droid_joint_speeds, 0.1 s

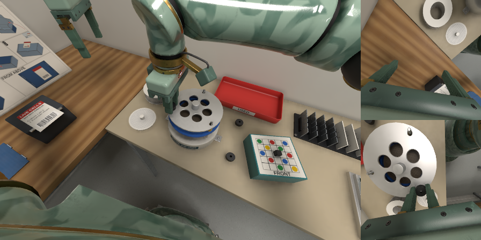R joints 118 -7 -88 87 -114 110 153, 426 116 128, -1 1 -100, -100 9 1, 23. L joints 124 63 -87 90 152 -140 13, 527 403 206, 0 0 -100, -94 -35 0, 110. Torso joints 187. Base. Head 17 56. Camera 205 22 406, 54 17 -83, 30 -95 0

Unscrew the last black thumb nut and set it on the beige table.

[0.16, 0.00, -0.16, 0.02, 0.28, -0.20, -2.16, 0.92, 0.01, 0.00, 0.00, 0.00, 0.00, 0.00, 0.01, 0.00, 0.000, 0.000, 0.000, 0.00, 0.00, 0.00]
